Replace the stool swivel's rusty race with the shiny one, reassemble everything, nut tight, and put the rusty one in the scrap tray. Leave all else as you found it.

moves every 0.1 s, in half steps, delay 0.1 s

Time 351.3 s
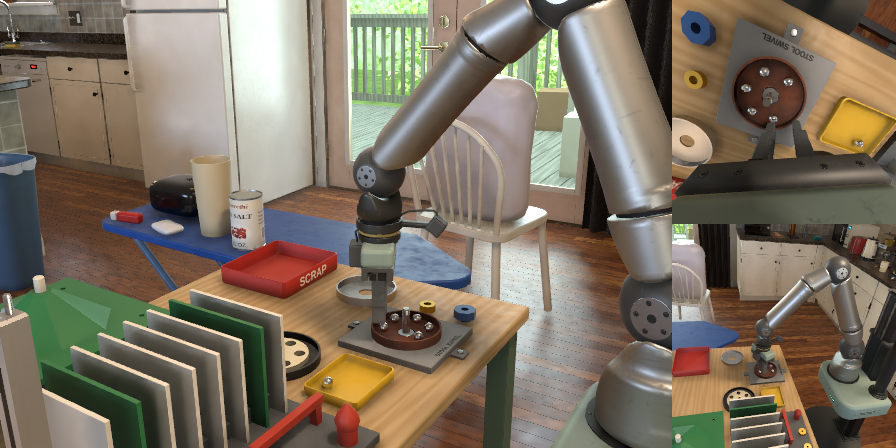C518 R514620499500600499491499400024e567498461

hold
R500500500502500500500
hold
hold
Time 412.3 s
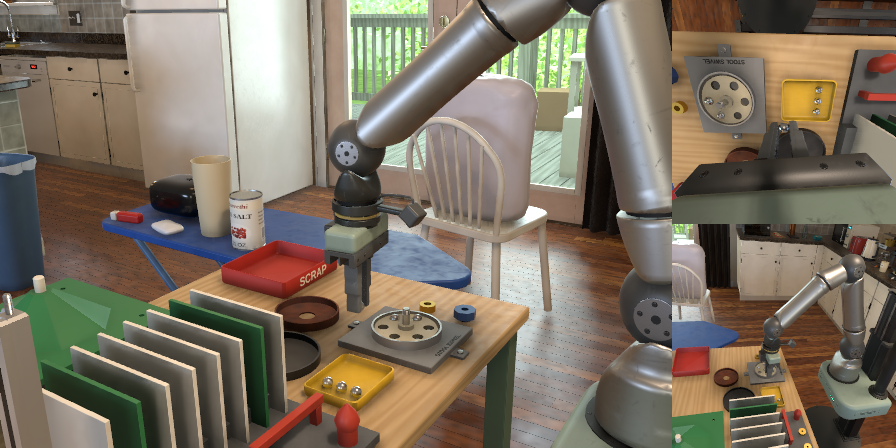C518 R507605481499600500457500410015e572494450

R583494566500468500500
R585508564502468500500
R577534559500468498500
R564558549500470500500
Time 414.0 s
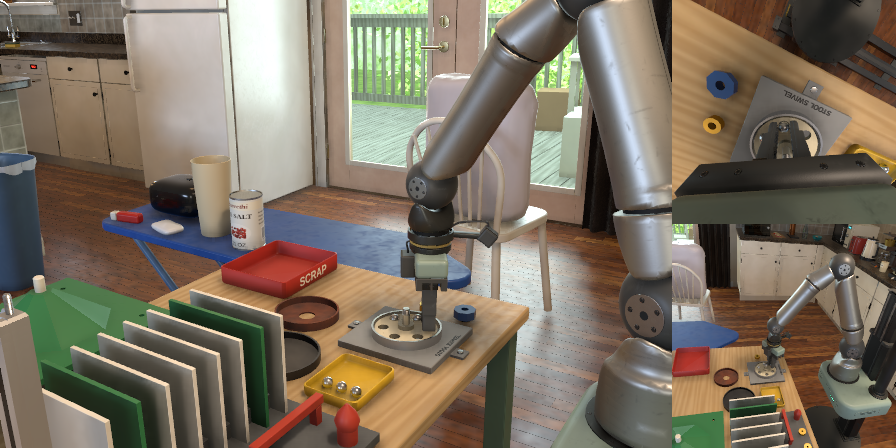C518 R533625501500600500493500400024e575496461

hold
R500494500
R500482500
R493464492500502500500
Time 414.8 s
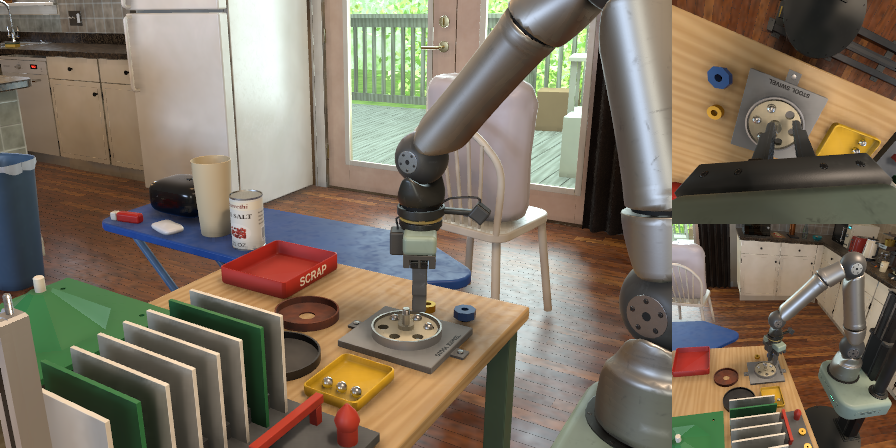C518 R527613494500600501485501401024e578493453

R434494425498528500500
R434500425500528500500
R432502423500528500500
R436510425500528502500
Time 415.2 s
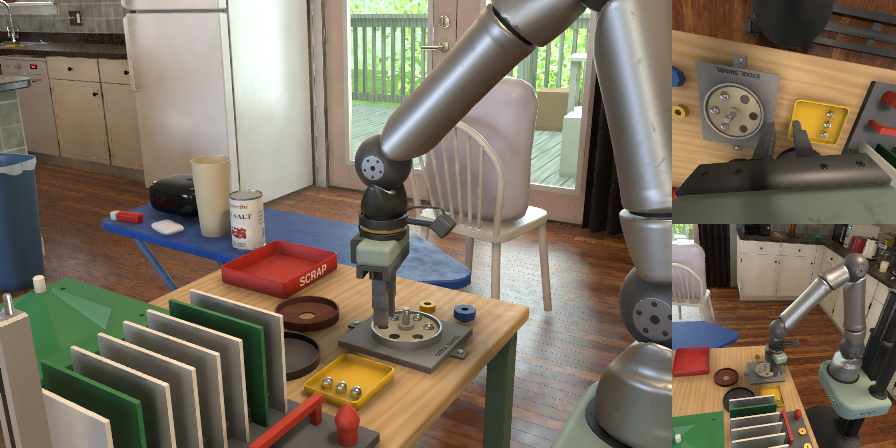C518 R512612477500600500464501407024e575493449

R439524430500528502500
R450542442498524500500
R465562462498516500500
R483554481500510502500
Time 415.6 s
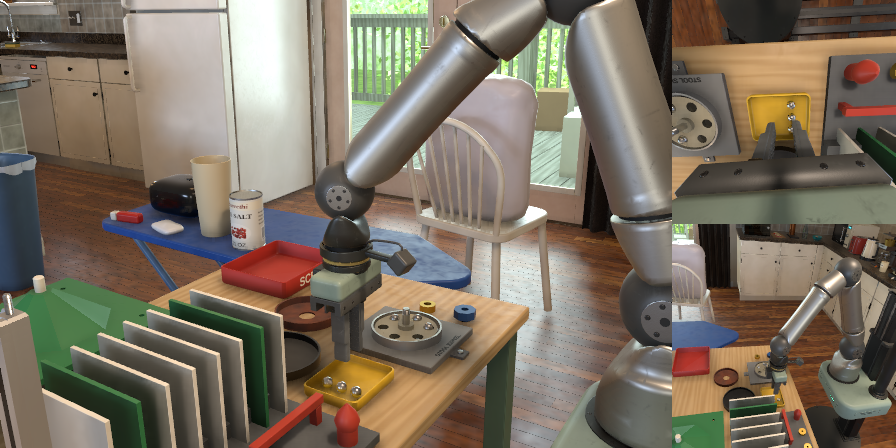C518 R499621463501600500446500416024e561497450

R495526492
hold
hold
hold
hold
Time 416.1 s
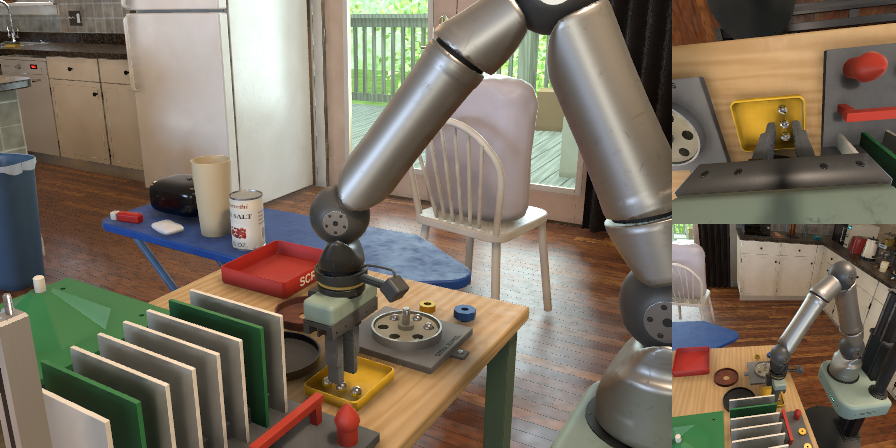C518 R499624462500600500445500417024e559498451

R500510500
R500520500
R500522500
R500520500
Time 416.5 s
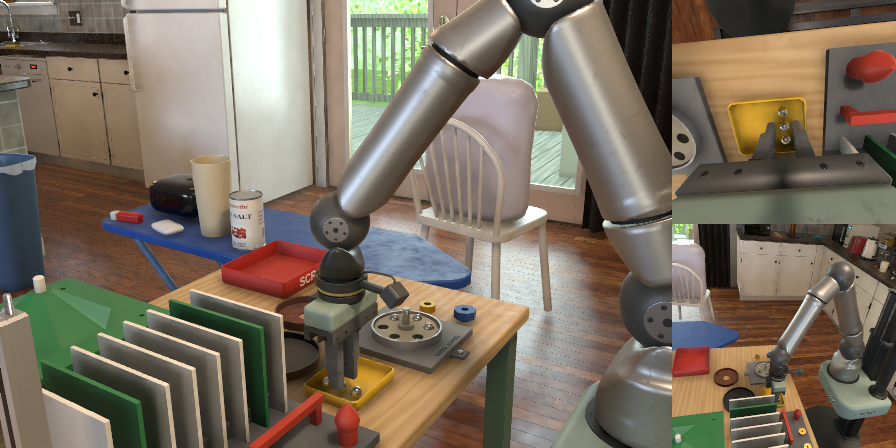C518 R499627462500600500445500417024e557499452

R502514500
hold
hold
hold
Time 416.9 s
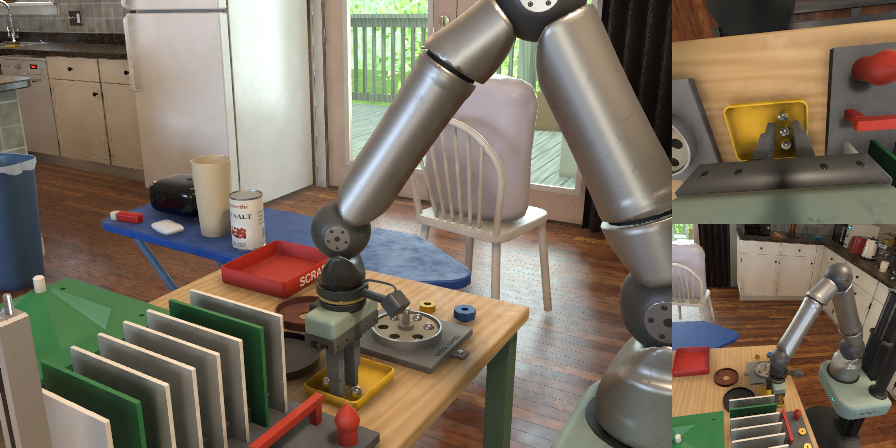C518 R499629462500600500445500417024e556500452

R500498500500500500488
hold
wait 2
R500498500
R500484500
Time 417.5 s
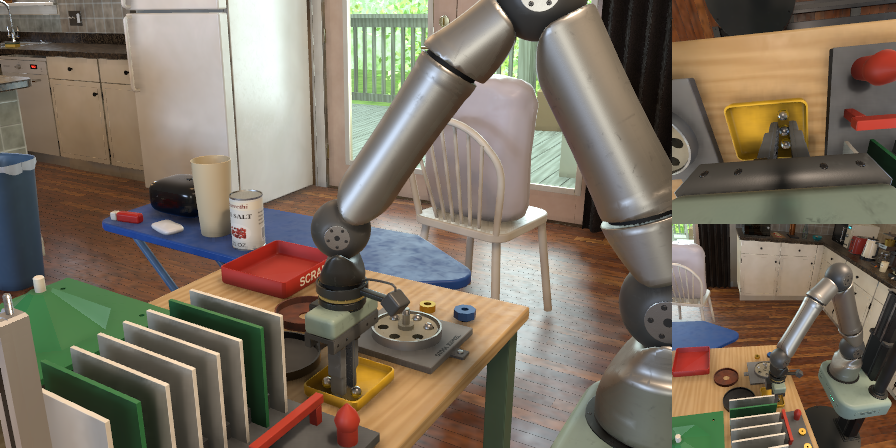C518 R499629462500600500445500417015e556500452

R500466504500498500500
R510456521500494498500
R517456545500488500500
R527468566500482500500
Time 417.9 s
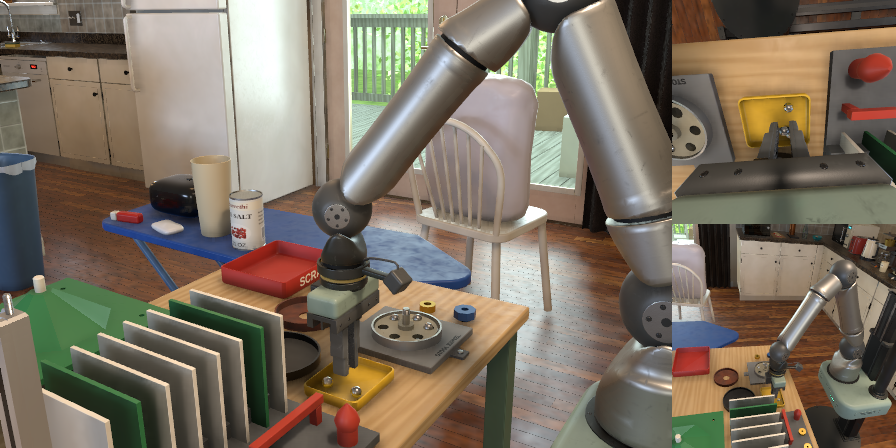C518 R501620467500600500449500414015e563497451

R534484578500478500500
R534494584500476500500e522500532
R536498584500474500500
R536502584500474498500
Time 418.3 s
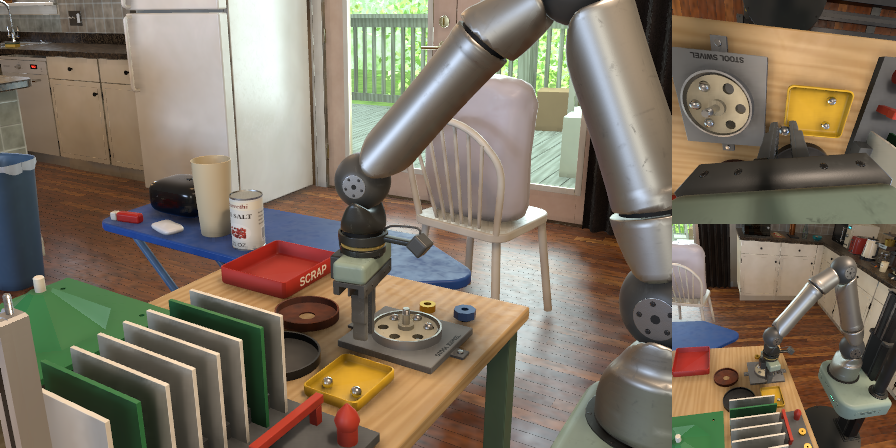C518 R508618483500600500463500407015e567496455

R534506582500476498500
R530512574500480500500
R524520558500484500500
R514520531502490500500
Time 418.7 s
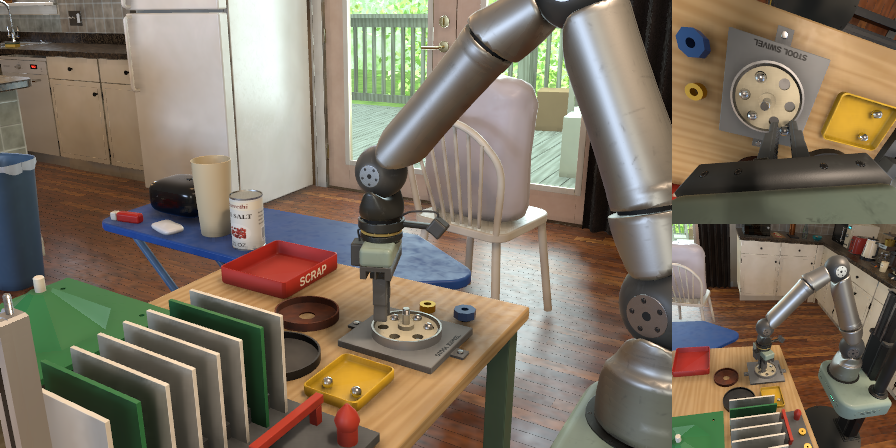C518 R515621501500600499481499402015e569499465

R505518510
R500518500
R498518500
R500510500
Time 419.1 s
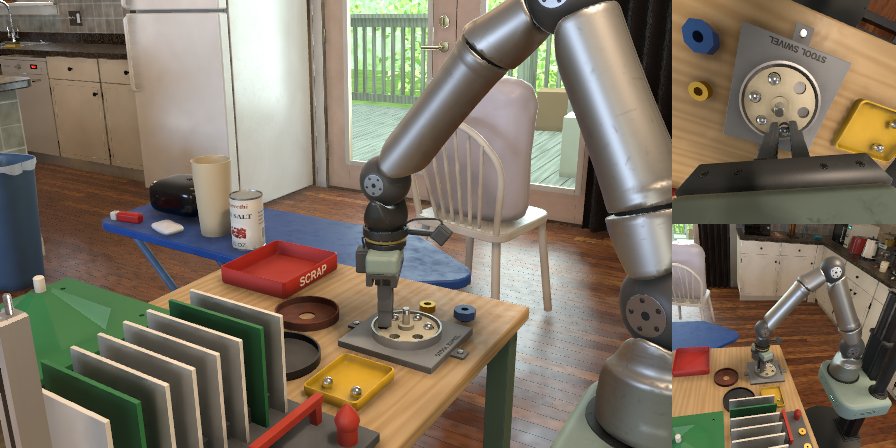C518 R516624502500600500482500402015e568500467

hold
hold
hold
R500500500500500500509
hold
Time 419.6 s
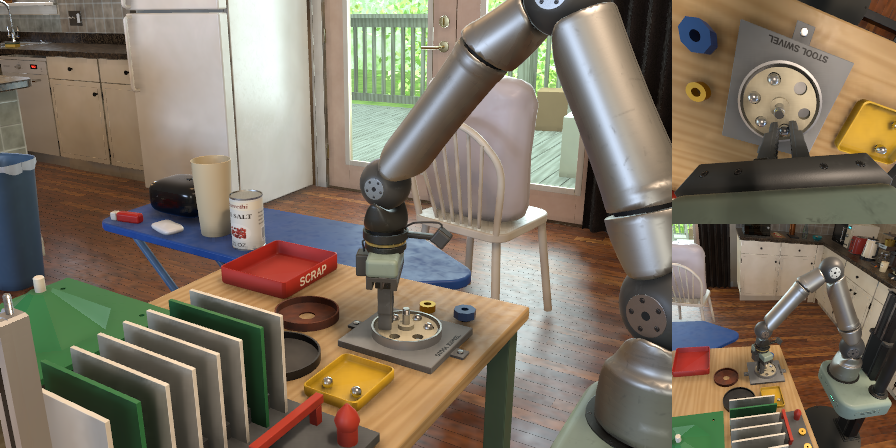C518 R516625502500600500482500402015e568500468

hold
hold
R500494498
R500482498
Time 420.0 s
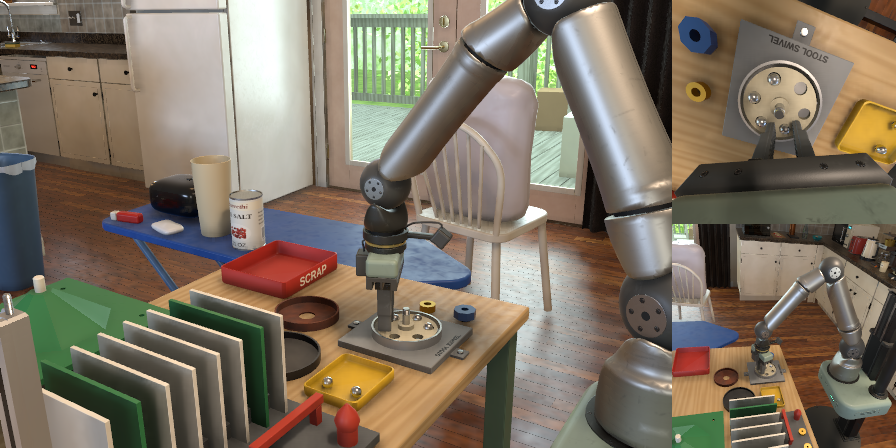C518 R516625502500600500482500402024e568500468

R495472484500504500500
R487466459500510500500
R479472433500516500500
R476484418500522500500
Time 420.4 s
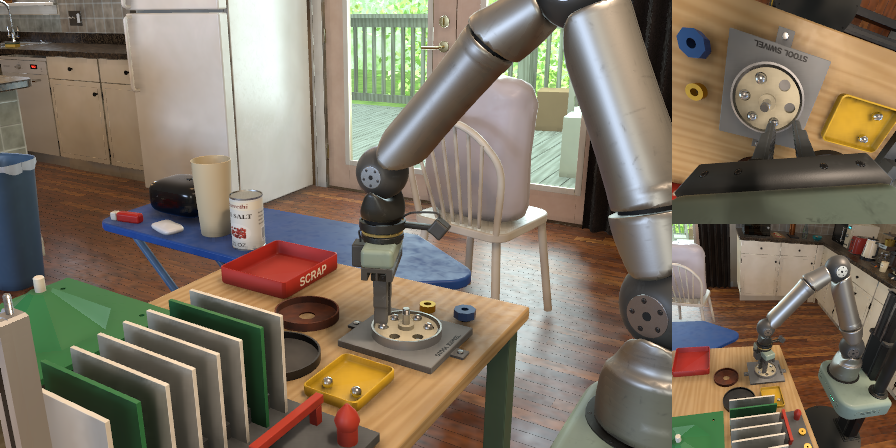C518 R514619496500600500477500403024e570498463

R473494412500526500500
R473498410498526500500
R473504410498524500500
R473508410500524500500
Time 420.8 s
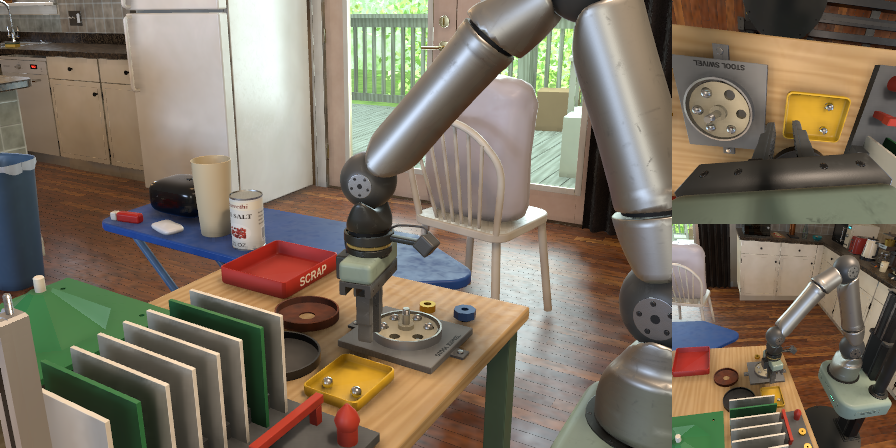C518 R508617476500600500459500409024e569495454

R476518420500522500500
R481536439498518500500
R487536463498512500500
R495518484
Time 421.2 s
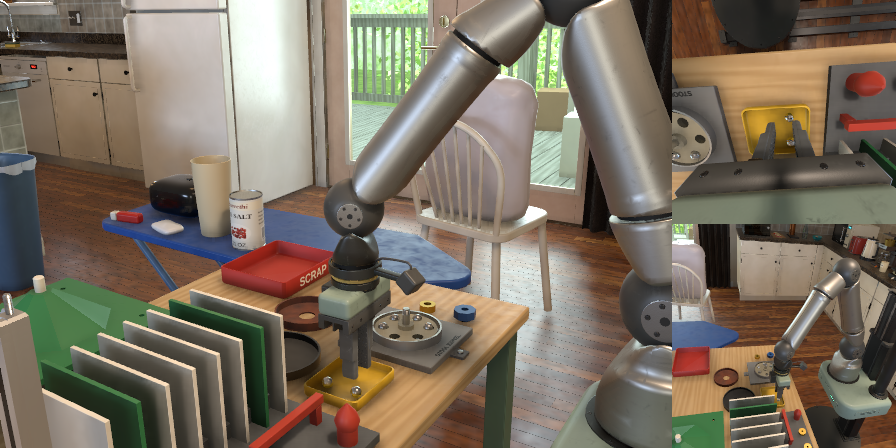C518 R503623460500600500446500416024e564496450

R500502496
hold
hold
R500510500
R500520500
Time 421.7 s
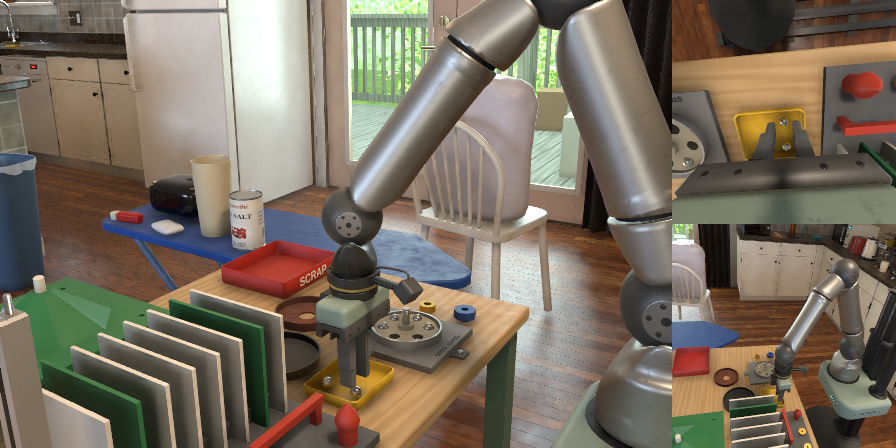C518 R503624459500600500445500417024e561497450

R500524500
R500520500
R500512500
hold
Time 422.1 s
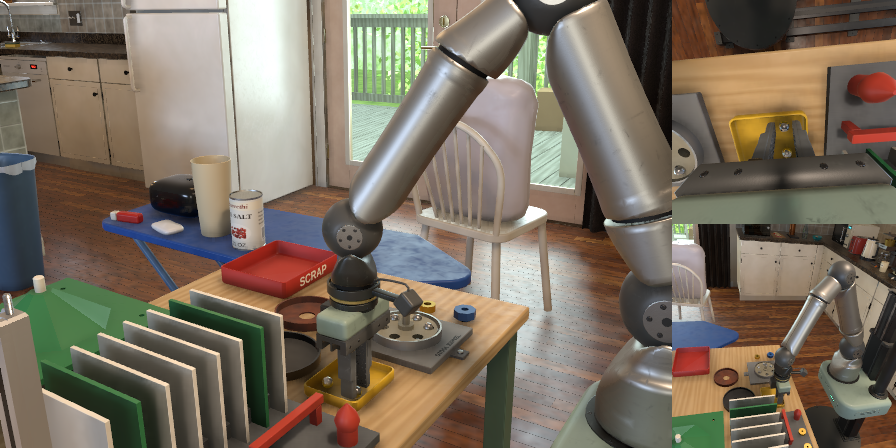C518 R503629459500600500445500417024e558499452

hold
hold
R500500500500500500488
hold
hold
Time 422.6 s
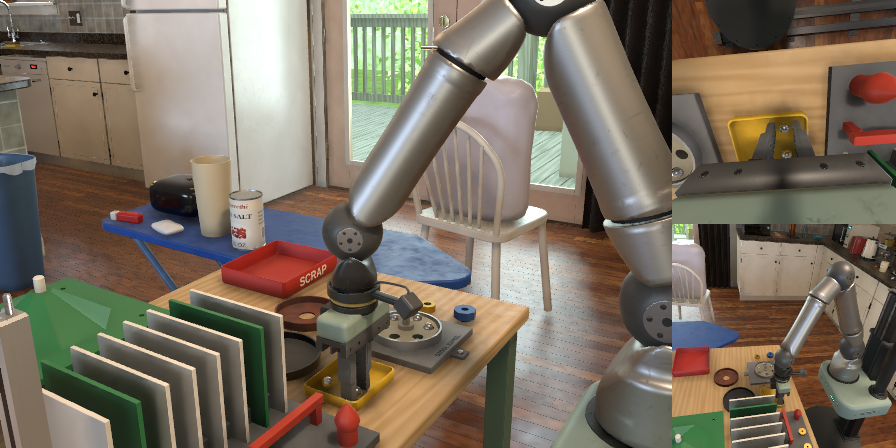C518 R503629459500600500445500417015e558499452

hold
R500490500
R500474500
R511460515500506500500
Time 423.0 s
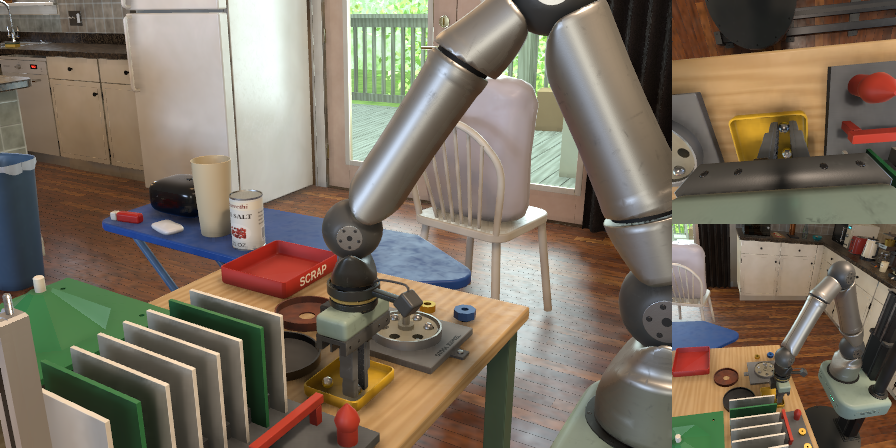C518 R503627459500600500445500417015e559499452

R529452542500516500500
R547460565500528500500
R558478580500536500500
R563494588500540500500
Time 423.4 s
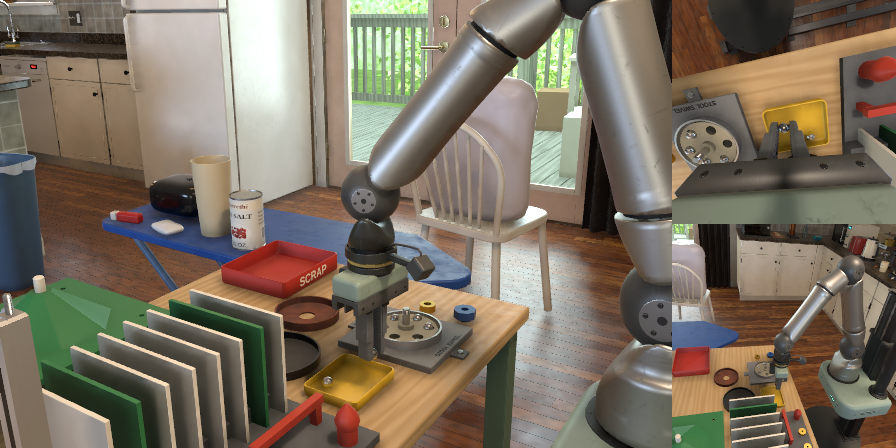C518 R511619470500600500432500426015e568495449

R565500589500542500500
R562508584500538498500
R556516574502532498500
R538520553502522500500
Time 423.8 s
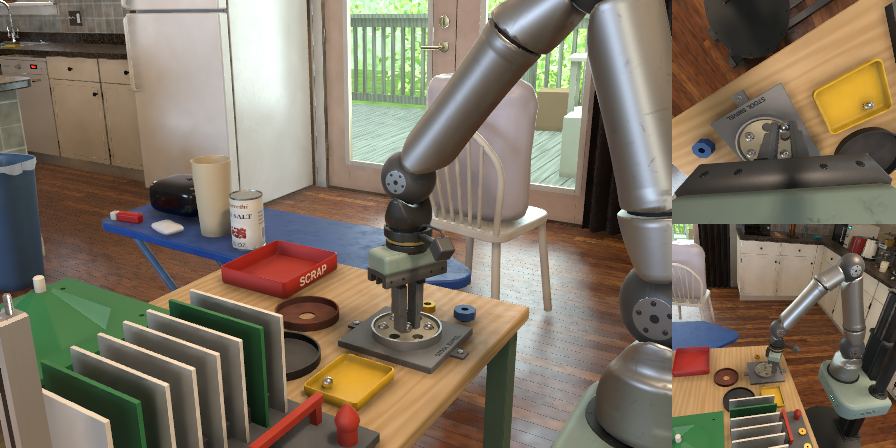C518 R524619489500600500414500449015e574494452

R516520525500510500500
R502518506
R498518500
R500514498
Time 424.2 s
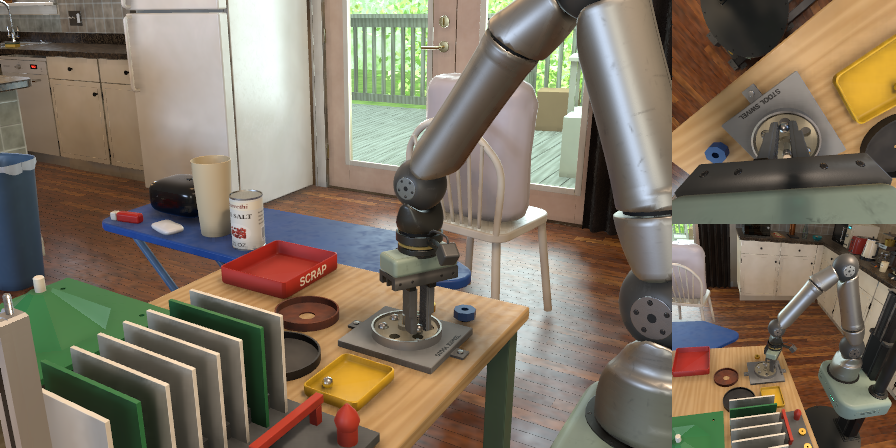C518 R528624494500600500410500456015e572495457

hold
hold
hold
R500500500500500500509
hold
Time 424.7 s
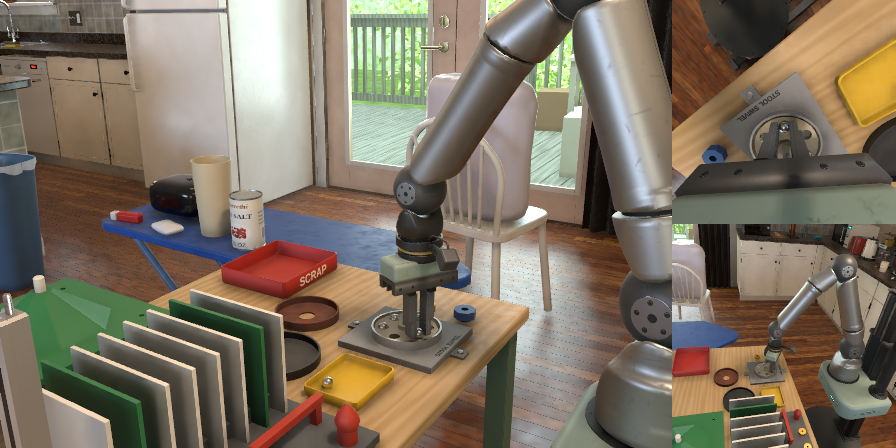C518 R528625494500600500410500456015e571496457

hold
hold
R500494500
R500482500
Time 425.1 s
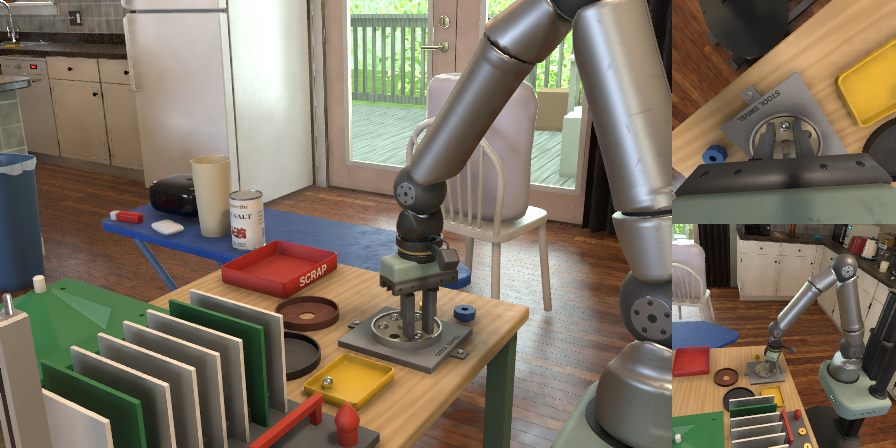C518 R528625494500600500410500456024e571496457

R487472491500496500500
R466466472500486500500
R445472456500478500500
R432484447500472500500
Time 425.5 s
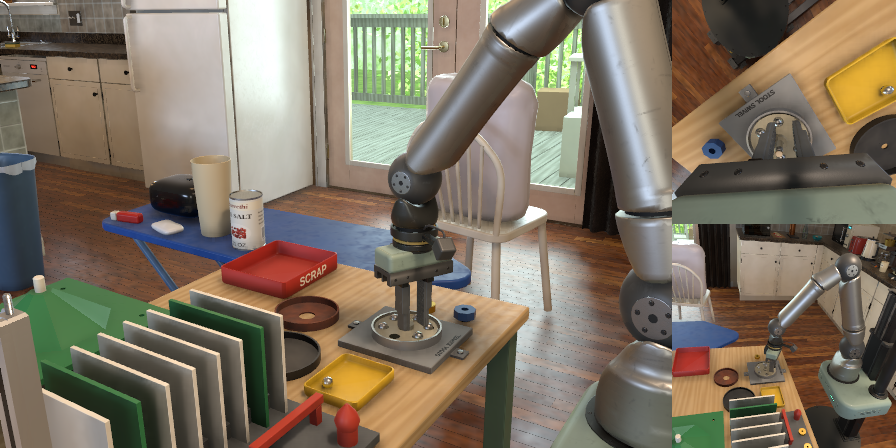C518 R524619491500600500412500452024e573494453

R427496441500468500500
R425498441500466500500
R425502441500466500500
R425508441500468500500e461516511
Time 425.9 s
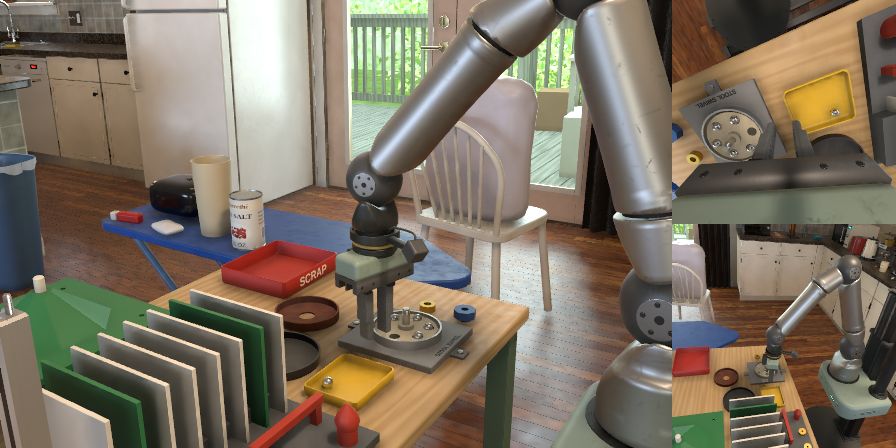C518 R507617477500600500429500430024e566496452

R436520447500472500500
R451536460498478502500
R468536474498486502500
R485518491500494500500
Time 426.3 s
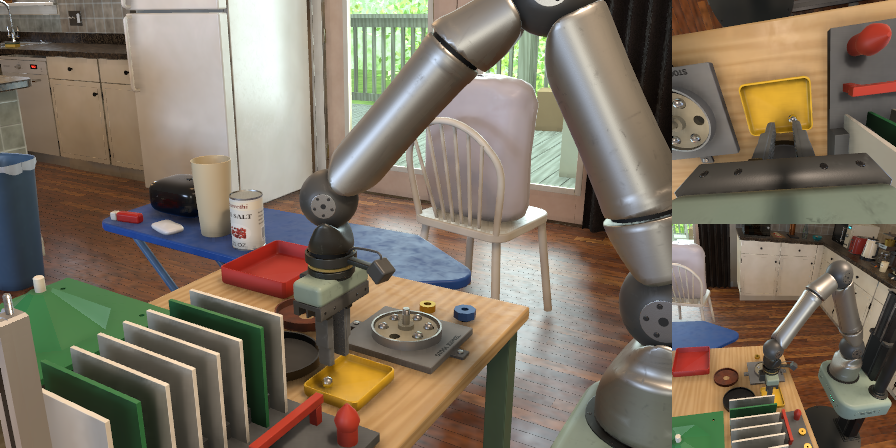C518 R495622467500600500442500418024e558500455

hold
hold
hold
hold
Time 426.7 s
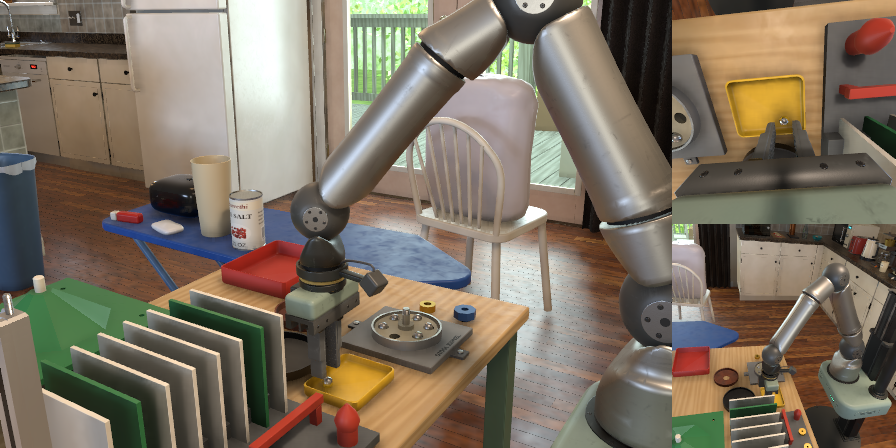C518 R493624466500600500445500417024e555501455

R502510500
R502520498
R500522498
R500520500
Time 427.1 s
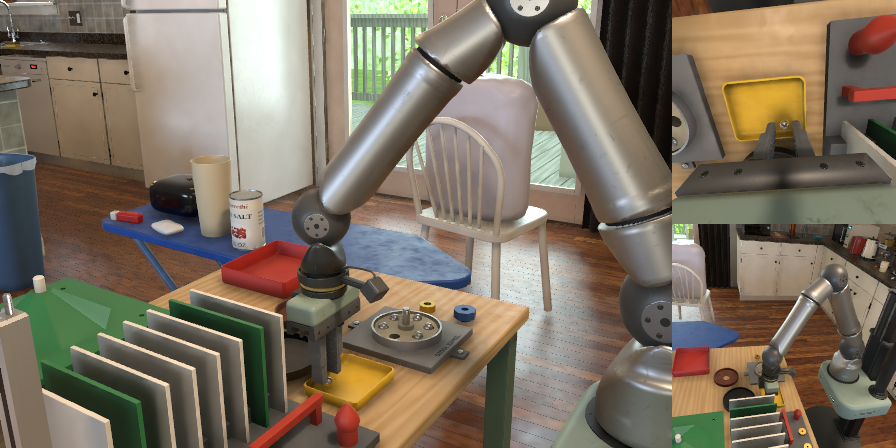C518 R493627466500600500445500417024e554502456

R502514500
hold
hold
hold
R500498500500500500488
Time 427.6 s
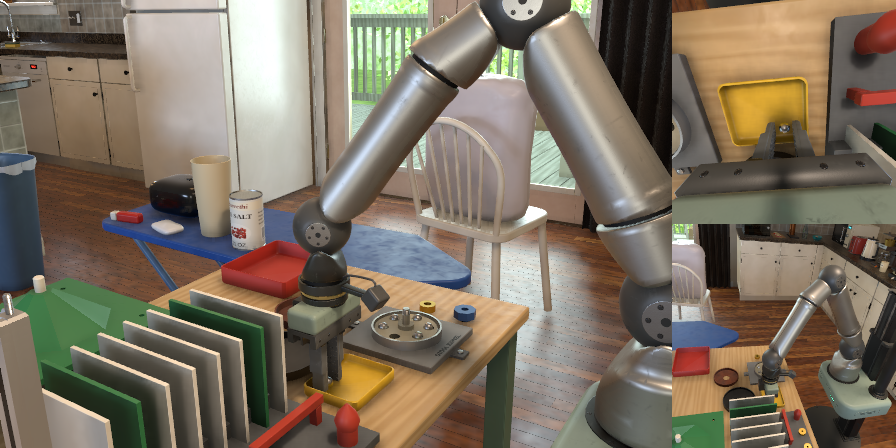C518 R493629466500600500444500417024e552503456

hold
hold
hold
R500492500
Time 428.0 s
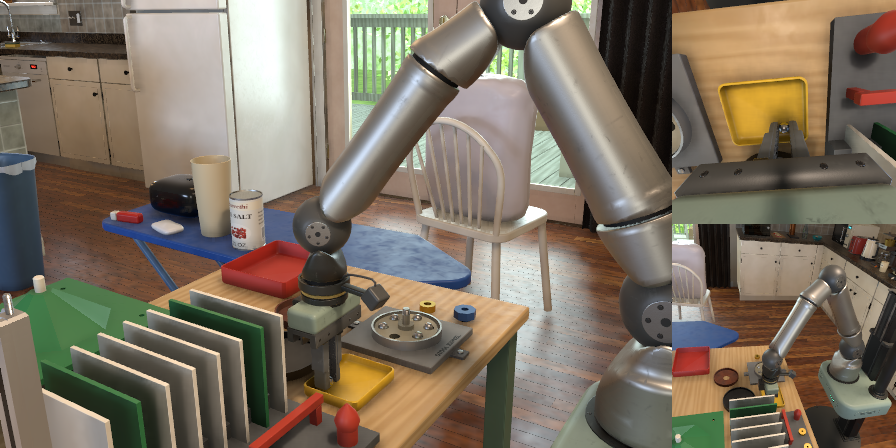C518 R493629466500600500444500417015e553503456

R500474500
R507462510500510500500
R520458523500530500500
R531466534500550500500
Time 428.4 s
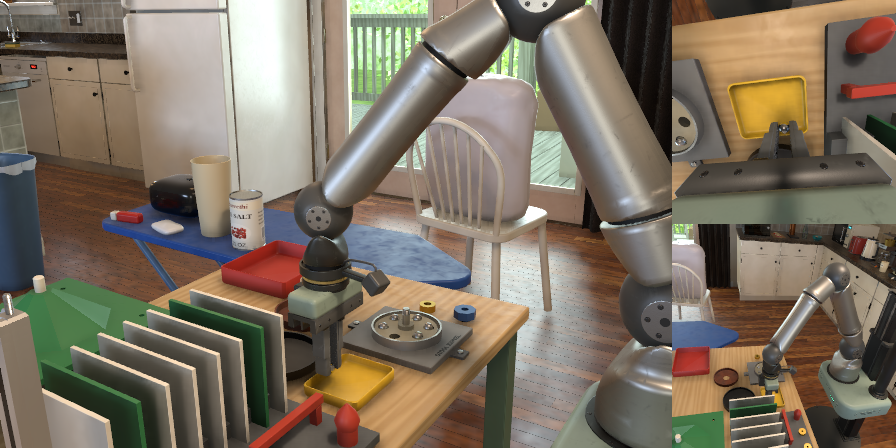C518 R494623467500600500439500421015e556501455

R537480541500566500500
R539492545500574500500
R541496545500576500500
R541498545500576500500
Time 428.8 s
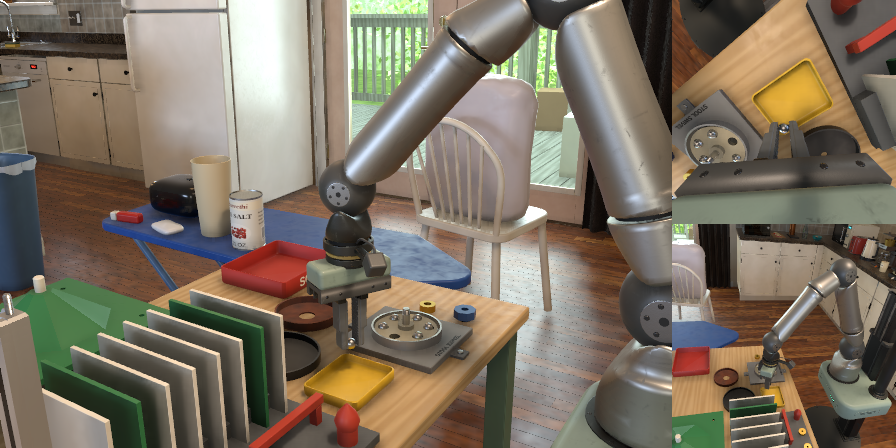C518 R503619476500600500408500460015e563497453

R541500545500574500500
R543500545500574500500
R541502545502576500500
R539506545502572498500
